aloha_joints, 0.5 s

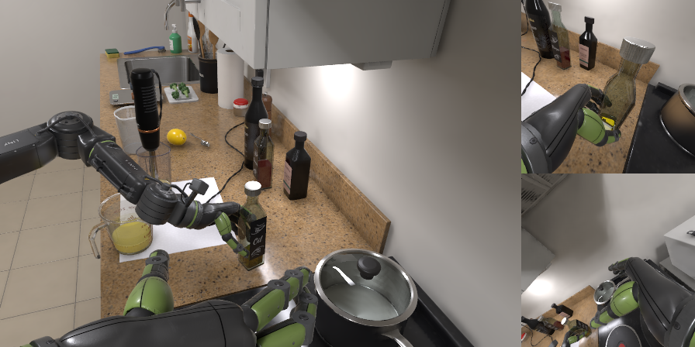R joints 75 64 -21 111 -103 74 -84, 492 -272 395, 48 81 -33, 86 -51 0, 96, tips 15 -12 123, 21 106 124, 4 106 125, -13 107 122, -28 104 102. L joints 92 36 -101 99 31 -63 146, 645 113 59, 54 -51 -68, -69 -72 -1, 52, tips 16 -13 124, 21 -77 125, 4 -83 126, -13 -76 122, -27 -77 109. Torso joints 381. Camera 436 -486 624, 30 80 -52, 94 -33 3
[1.605, 0.631, -1.767, 1.722, 0.542, -1.099, 2.547, 0.54, 0.016, -0.013, 0.124, 0.021, -0.077, 0.125, 0.004, -0.083, 0.126, -0.013, -0.076, 0.122, -0.027, -0.077, 0.109, 1.310, 1.121, -0.365, 1.936, -1.791, 1.291, -1.458, 1.00, 0.015, -0.012, 0.123, 0.021, 0.106, 0.124, 0.004, 0.106, 0.125, -0.013, 0.107, 0.122, -0.028, 0.104, 0.102, 0.381]

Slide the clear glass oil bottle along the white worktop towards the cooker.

[1.611, 0.729, -1.774, 2.072, 0.497, -1.395, 2.722, 0.38, 0.015, -0.017, 0.124, 0.021, -0.073, 0.125, 0.004, -0.082, 0.125, -0.012, -0.075, 0.122, -0.027, -0.077, 0.109, 1.319, 1.116, -0.368, 1.930, -1.792, 1.298, -1.459, 1.00, 0.015, -0.012, 0.123, 0.021, 0.106, 0.124, 0.004, 0.106, 0.125, -0.013, 0.107, 0.122, -0.028, 0.104, 0.102, 0.379]
